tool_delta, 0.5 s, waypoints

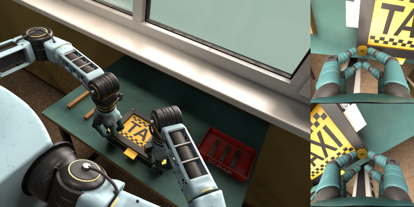R 72 652 363, 0 100 0, 39 0 -92, 21, tips 19 -18 131, 19 19 131, -19 12 129, -19 -11 129. L -105 653 474, 0 100 0, 90 0 -44, 21, tips 19 18 131, 19 -19 131, -19 -7 127, -19 8 127. Base. Camera 731, 7 72 69, 100 -10 0

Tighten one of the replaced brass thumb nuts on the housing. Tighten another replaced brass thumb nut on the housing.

R513482500500500649485t500504499i500496499m500504501r500496501 L513482500501500649486t500497499i500505498m500495501r500504502 B500500500
